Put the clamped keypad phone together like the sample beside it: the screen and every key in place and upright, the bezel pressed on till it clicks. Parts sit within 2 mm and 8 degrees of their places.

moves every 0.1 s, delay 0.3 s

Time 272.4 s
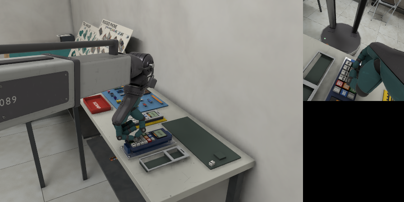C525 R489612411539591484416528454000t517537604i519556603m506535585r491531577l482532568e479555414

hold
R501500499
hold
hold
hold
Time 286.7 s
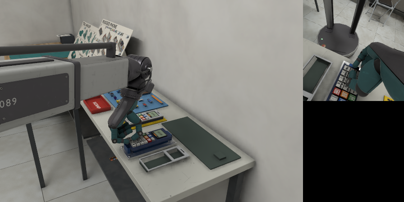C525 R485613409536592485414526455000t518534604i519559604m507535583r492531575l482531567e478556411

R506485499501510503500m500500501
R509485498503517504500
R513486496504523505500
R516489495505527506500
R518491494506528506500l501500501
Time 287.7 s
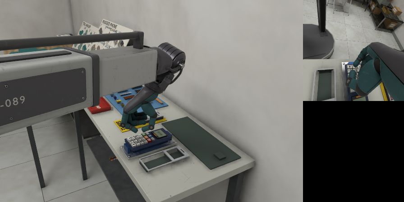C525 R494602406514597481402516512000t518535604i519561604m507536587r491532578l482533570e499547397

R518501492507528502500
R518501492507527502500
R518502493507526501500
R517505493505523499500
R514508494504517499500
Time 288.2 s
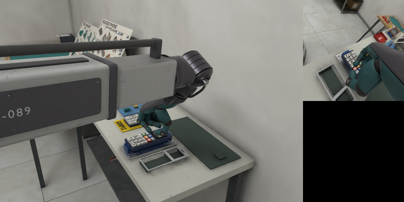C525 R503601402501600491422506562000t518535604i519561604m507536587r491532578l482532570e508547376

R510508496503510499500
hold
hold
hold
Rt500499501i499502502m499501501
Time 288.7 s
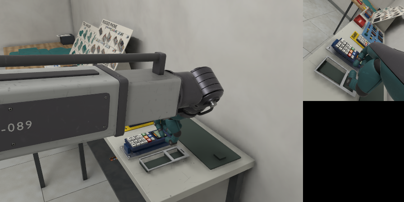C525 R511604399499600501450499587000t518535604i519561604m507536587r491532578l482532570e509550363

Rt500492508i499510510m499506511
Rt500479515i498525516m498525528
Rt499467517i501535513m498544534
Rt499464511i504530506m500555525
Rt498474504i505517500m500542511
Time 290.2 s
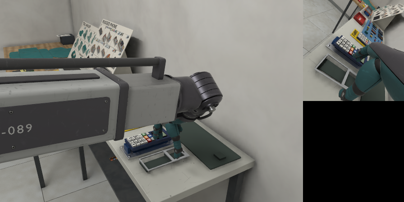C525 R511607399500600501451499587082t515498622i523597621m507594623r491532578l482532570e509552363

R501508500t500502500
R501508500
R501509501
R501509500500501500500
R500508500
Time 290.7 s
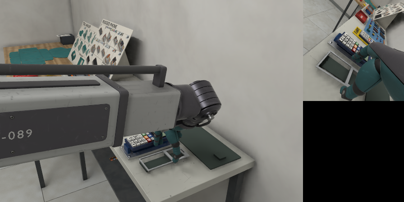C525 R511612399499600501451499587075t515502622i523592622m507593623r491532578l482532570e509556363

R500506500
hold
hold
hold
Rt500503500i500497501m500496500
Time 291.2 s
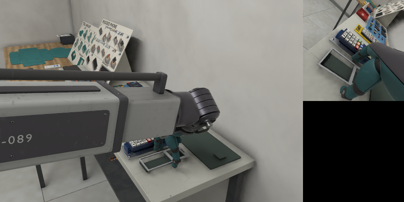C525 R511616399499600501452499588074t515503622i523592622m506591623r491532578l482532570e509560363

Rt500506500i500493501m500493500
Rt500509500i500490501m500490500
Rt500511500i500489500m500490500
R501500500m500495500
Rt500503500i500499500m499500500
Rt500499500i500503500m500498500r500499499l501500500
Rt500503499i500501500m500496499r500499496l501499497
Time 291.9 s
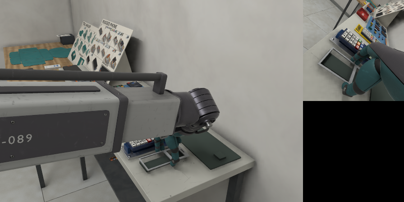C525 R511616399500600501452499588055t515511622i524581623m506581623r491532578l482532570e508560363

Ri500499500l502499496
Rt500507499i500495500m500493499r500499496
R501498500r500499496l502500496
R501493500m500492499r500499496l501499496
R499485503t500506499m500493499r500499496
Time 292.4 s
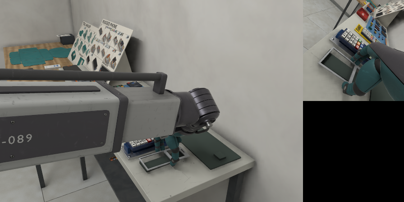C525 R511616399500600501452499588055t516512622i524583623m506581623r491531575l482531567e509560363

R495475508r500499496l501500497
R491474515r500499496l501500497
R486481523
R483490529t499506499r500499496
R482497531
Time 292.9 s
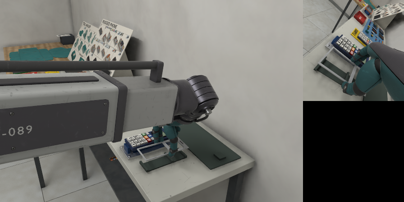C525 R510607402500600501452499588054t516512622i524581623m506580623r492529571l483531562e507554364

R484503526501500500500
R490507517
R495507508
hold
hold
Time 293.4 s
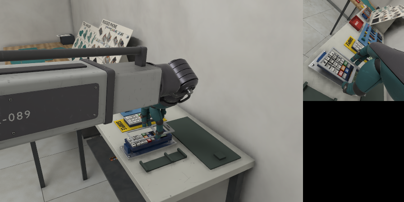C525 R500605416500600501452499588054t516512622i524581623m506580623r492528568l483530559e500550376

hold
R501505500499499499500
R501510500499499498500
R501507500
hold
R501500500
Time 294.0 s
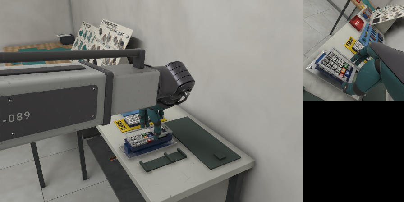C525 R500607417501600501451500587054t516512622i524581623m506580623r492528568l483530559e498552378

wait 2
R500501500499499500500
R500501501499498500500
R500501501
R501502500
R501503500
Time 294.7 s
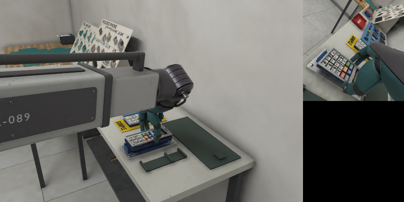C525 R500609418502600499450501587054t516512622i524581623m506580623r492528568l483530559e498554378

R501503500
hold
hold
hold
R501501500t499512498i499494500m500491499r500501498
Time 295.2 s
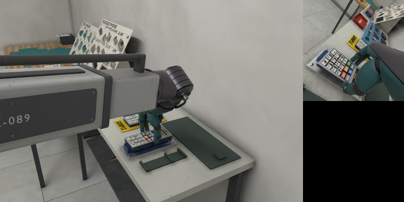C525 R499610418502600499450501586054t516512622i524581623m506580623r492528568l483530559e498555379

Rt500520496i499490499m500487497
R500502500t500521496r500500497l500501499
Rt500522495i499489499m499485497r500500497
R501503500r500500496
Rl501500499
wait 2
R501501500
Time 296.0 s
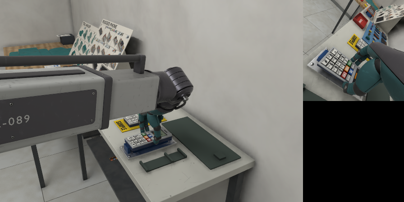C525 R499611418502600500450501586052t515512622i523580623m506580623r492529565l483531557e498555379

R501500500
R501499500
R501498500
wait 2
Rt501516497i500492500m500489498
Rt500506499i500497500m500496499r500500499
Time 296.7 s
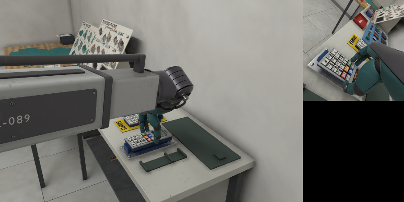C525 R499610418502600499450502586052t515513622i523580623m506580623r492529564l483531556e498555379

Rt500499500i500501500m500501500r500500499l499500500
Rr499500500l499500500
Rt500499500i500501500m500501500r499500500l501500500
Rt500499500r500500501l501500500
Rt500497500i500503500m500503500r501500500
Rt500494499i500506500m500507500r500500503l500500502
Rt500492499i500509499m500510499r500501506l500500508
Rt500495500l500500506
Rl500501509
Rm500501500r499501503
R501499500r499501503l500501504
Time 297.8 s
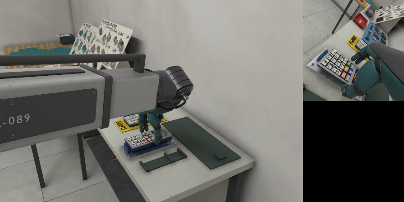C525 R499610418502600499450501586068t515505622i524588623m506588623r492529567l483531558e498555379

R501496500r499501503l500501502
R500492500r500501503l500501502
R499485498r500501503l500501502
R498478496l500501502
R496471493r500500502l500500502
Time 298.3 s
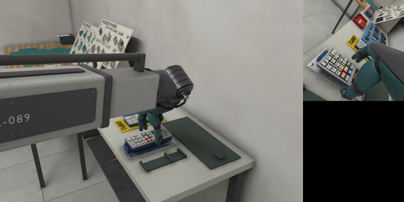C525 R500609418502600499450501586074t515503622i524592622m506592623r491531574l482532566e498554379

R493467490l500500503
R492468488
R492472487
R493479489
R495485492
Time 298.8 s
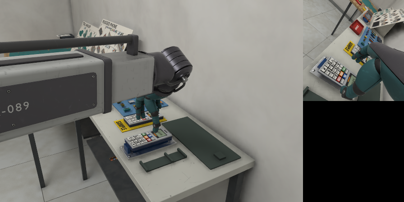C525 R497596415502600500450501586074t515503622i524592622m506592623r492531578l482532569e496543376

R498492496
hold
hold
hold
hold
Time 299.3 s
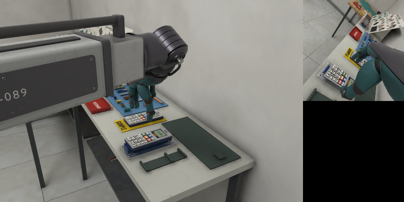C525 R493585410502600500449501586074t515503622i524592622m506592623r492531579l482532571e492534371

hold
hold
hold
hold
hold
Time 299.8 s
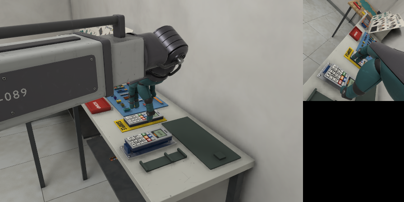C525 R493585410502600499449501586074t515503622i524592622m506592623r492531579l482532571e492534371

hold
hold
hold
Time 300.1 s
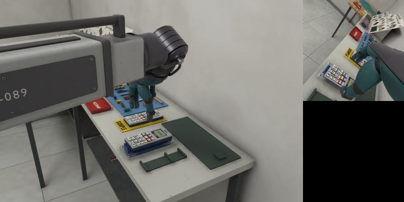C525 R493585410502600499449501586074t515503622i524592622m506592623r492531579l482532571e492534371

hold
hold
hold
hold
hold
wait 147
done
